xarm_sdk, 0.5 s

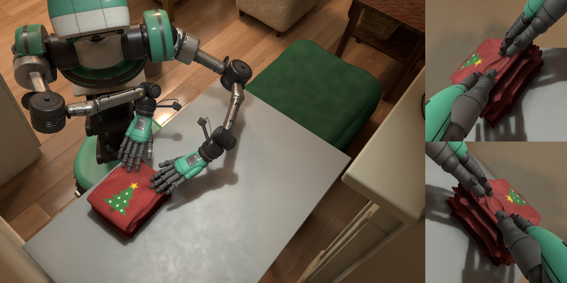R 415 78 815, 21 -12 -97, 85 -46 25, 30, tips 56 104 74, 27 144 97, 4 153 102, -18 145 98, -40 123 85. L 540 177 816, 6 -24 -97, -22 94 -25, 30, tips 56 -104 74, 27 -144 96, 5 -154 102, -18 -145 97, -40 -122 85. Base. Camera 1149 71 1952, -53 18 -83, 25 97 5
right.set_servo_cartesian([415.2, 77.9, 814.7, 165.8, 0.5, 61.7])
right.set_gripper_position(265)
right.move_thumb(55.8, 103.6, 74.2)
right.move_index(26.8, 143.7, 96.6)
right.move_middle(4.3, 153.3, 102.0)
right.move_ring(-17.6, 144.7, 97.6)
right.move_little(-39.9, 122.6, 84.7)
left.set_servo_cartesian([540.3, 177.0, 815.5, -165.5, 0.1, -166.8])
left.set_gripper_position(264)
left.move_thumb(55.7, -103.8, 74.0)
left.move_index(26.9, -143.7, 96.3)
left.move_middle(4.5, -153.6, 102.1)
left.move_ring(-17.7, -144.9, 97.4)
left.move_little(-39.8, -122.5, 84.9)
base.move(0.0, 0.0, 0.0)

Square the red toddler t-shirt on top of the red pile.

right.set_servo_cartesian([413.3, 80.7, 813.3, 166.4, 0.5, 61.7])
right.set_gripper_position(242)
right.move_thumb(55.8, 103.6, 74.1)
right.move_index(26.8, 143.5, 96.7)
right.move_middle(4.7, 148.4, 107.2)
right.move_ring(-17.6, 144.0, 98.1)
right.move_little(-40.0, 122.6, 84.7)
left.set_servo_cartesian([539.1, 181.2, 813.6, -165.9, 0.4, -166.8])
left.set_gripper_position(257)
left.move_index(26.9, -143.5, 96.5)
left.move_middle(4.5, -152.5, 103.3)
left.move_ring(-17.7, -144.7, 97.6)
left.move_little(-39.3, -122.4, 85.5)
base.move(0.0, 0.1, 0.0)
